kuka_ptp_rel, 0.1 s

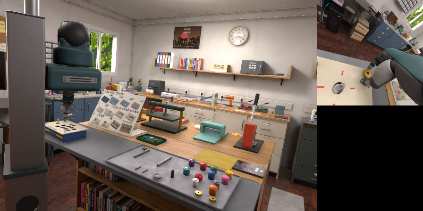R joints -80 77 77 -11 0, 162 636 78, 0 0 -100, 18 98 0, 19, tips 16 23 124, 15 70 126, 7 43 65. Torso joints 860. Base. Camera -138 -836 452, 58 80 -16, 82 -57 9

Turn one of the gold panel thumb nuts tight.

GRIP(17.3)
SET_index({index_x -0.1, index_y -1.2, index_z 0.1})
SET_middle({middle_x 0.0, middle_y -1.1, middle_z 0.5})
